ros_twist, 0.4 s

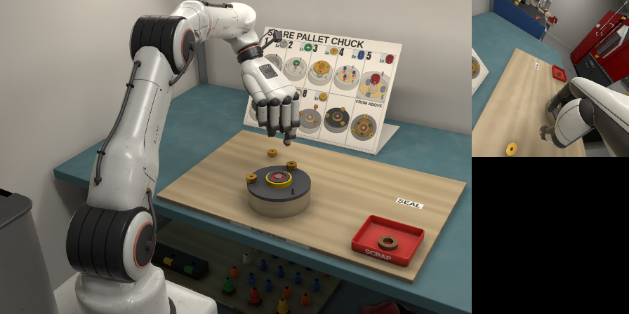R 675 29 119, -1 0 -100, -40 -91 1, 22, tips 21 36 177, 22 97 178, 9 62 105, -14 57 94, -30 56 84. Base. Camera -450 -595 776, 72 49 -49, 53 -85 -6

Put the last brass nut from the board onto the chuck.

twist: {linear: {x: 0.077, y: 0.075, z: 0.000}, angular: {x: 0.00, y: 0.01, z: 1.19}}
gripper: {position: 0.021}
thumb: {thumb_x: 0.000, thumb_y: 0.000, thumb_z: 0.000}
index: {index_x: 0.000, index_y: 0.000, index_z: 0.000}
middle: {middle_x: 0.000, middle_y: 0.000, middle_z: 0.000}
ring: {ring_x: 0.000, ring_y: 0.000, ring_z: 0.000}
little: {little_x: 0.000, little_y: 0.000, little_z: 0.000}
cmd_vel: {linear: {x: 0.000, y: 0.000}, angular: {z: 0.000}}
